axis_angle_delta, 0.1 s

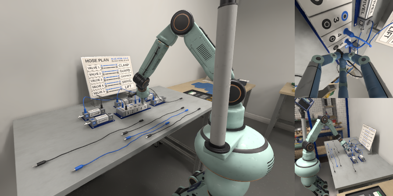R 498 79 945, 50 -50 -71, 50 -51 70, 5, tips 0 -18 146, 8 1 144, -5 -1 143. Base. Camera -249 714 1321, 69 -63 -36, -66 -75 3

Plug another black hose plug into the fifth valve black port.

position: 0.0 -0.1 -0.9; rotation: 0.91 0.16 0.38 0.1; gripper: 0.6; thumb: 0.0 -0.1 0.0; index: -1.6 -0.3 -0.9; middle: 1.3 -0.1 -0.7
base: 0.0 0.0 0.0
